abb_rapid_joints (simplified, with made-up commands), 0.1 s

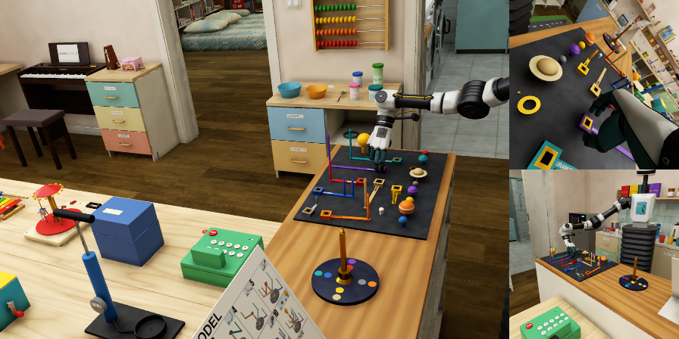R joints 37 41 44 69 -89 -101, 465 -505 38, 11 -3 -99, 34 94 1, 40, tips 15 19 124, 24 74 125, 7 75 125, -10 40 66, -21 40 59. Torso joints 442. Base. Camera 677 1076 894, 14 -87 -46, -99 -9 -13
MoveAbsJ [37.2,40.9,44.1,69.1,-89.0,-101.2], v10, fine, tool0;
g_MoveTo 40.2;
Set_thumb [15.1,19.2,124.3];
Set_index [23.8,74.2,125.3];
Set_middle [6.7,74.5,125.4];
Set_ring [-10.1,39.9,66.0];
Set_little [-21.2,39.6,59.0];
Set_torso [442.5];
Set_base [0.0,0.0,0.0];

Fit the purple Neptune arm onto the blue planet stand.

MoveAbsJ [39.2,39.8,39.3,67.4,-87.8,-104.3], v200, fine, tool0;
g_MoveTo 32.1;
Set_thumb [15.1,23.2,124.3];
Set_index [23.9,69.1,125.3];
Set_middle [6.7,69.4,125.4];
Set_ring [-10.2,40.2,65.5];
Set_little [-21.0,39.6,59.0];
